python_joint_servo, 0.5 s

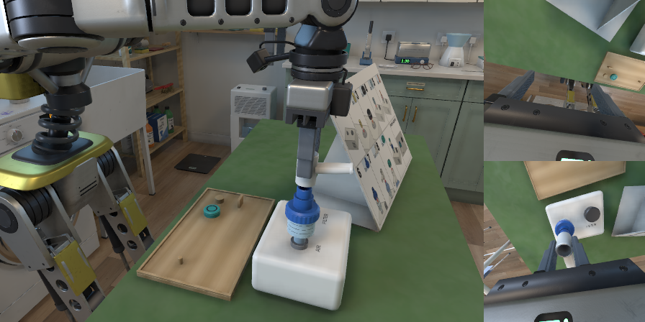R joints 101 17 -102 50 -76 91 34, 591 -159 1041, 0 0 -100, 4 100 0, 28. L joints 129 51 -117 97 -66 92 -139, 441 268 1118, 0 0 -100, 0 -100 0, 110. Torso joints 434. Camera 638 -601 1251, -28 86 -43, 95 31 1
right.servo_j([1.771, 0.299, -1.777, 0.865, -1.335, 1.587, 0.592])
right.gripper.move(0.028)
left.servo_j([2.258, 0.889, -2.043, 1.694, -1.151, 1.608, -2.430])
left.gripper.move(0.110)
torso.move(0.434)

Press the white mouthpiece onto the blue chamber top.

right.servo_j([1.752, 0.302, -1.782, 0.877, -1.342, 1.565, 0.625])
right.gripper.move(0.017)
